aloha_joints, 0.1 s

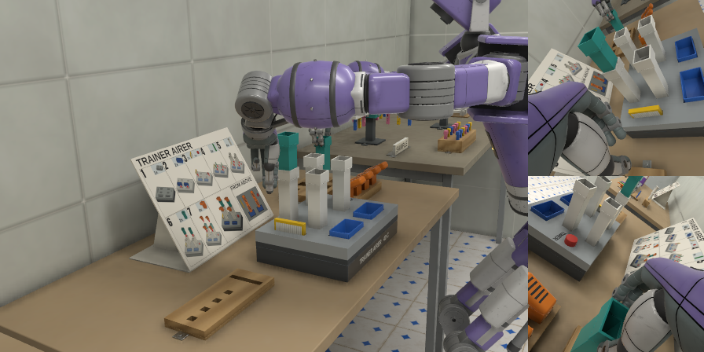R joints 78 64 -44 95 103 -75 -48, 495 -271 199, -1 2 -100, 34 94 2, 41, tips 15 18 124, 24 74 126, 7 75 125, -10 40 58. L joints 122 63 -96 66 129 -81 -80, 531 366 243, 0 0 -100, -19 98 0, 20, tips 15 -29 124, 23 -64 126, 6 -64 125, -10 -40 66. Torso joints 410. Base. Camera 299 1413 563, 22 -94 -27, -98 -22 -4
[2.135, 1.100, -1.678, 1.155, 2.251, -1.410, -1.389, 0.21, 0.015, -0.029, 0.124, 0.023, -0.064, 0.126, 0.006, -0.064, 0.125, -0.010, -0.040, 0.066, 1.367, 1.116, -0.776, 1.658, 1.797, -1.305, -0.844, 0.43, 0.015, 0.018, 0.124, 0.024, 0.074, 0.126, 0.007, 0.075, 0.125, -0.010, 0.040, 0.058, 0.410, 0.000, 0.000, 0.000]

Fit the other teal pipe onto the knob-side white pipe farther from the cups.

[2.136, 1.100, -1.678, 1.155, 2.251, -1.410, -1.389, 0.21, 0.015, -0.029, 0.124, 0.023, -0.064, 0.126, 0.006, -0.065, 0.126, -0.010, -0.040, 0.066, 1.447, 1.036, -0.778, 1.744, 1.759, -1.338, -0.650, 0.27, 0.017, 0.047, 0.116, 0.023, 0.059, 0.122, 0.006, 0.059, 0.120, -0.010, 0.041, 0.057, 0.410, 0.000, 0.000, 0.000]
